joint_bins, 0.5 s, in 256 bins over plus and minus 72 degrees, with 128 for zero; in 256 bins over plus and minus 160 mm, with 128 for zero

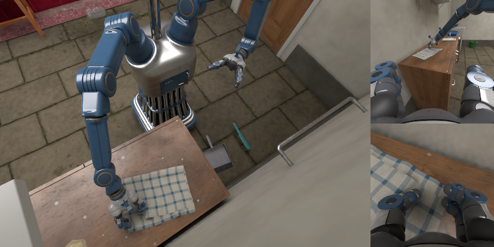R joints 29 61 -9 58 64 20 -16, 691 -490 836, 75 -1 -66, 15 -97 18, 35, tips 0 -29 116, 15 28 117, -15 28 117. L joints 23 30 -8 132 78 74 -82, 394 127 996, 38 -92 -7, -93 -38 -3, 115, tips 0 72 116, 15 -71 117, -15 -71 117. Torso joints 144. Camera 742 -346 1675, -31 26 -91, 52 85 7

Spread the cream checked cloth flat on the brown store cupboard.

129 131 129 125 128 128 127 78 128 129 128 128 127 128 128 127 129 128 128 128 128 128 128 128 255 128 128 128 128 128 128 128 128 128 128
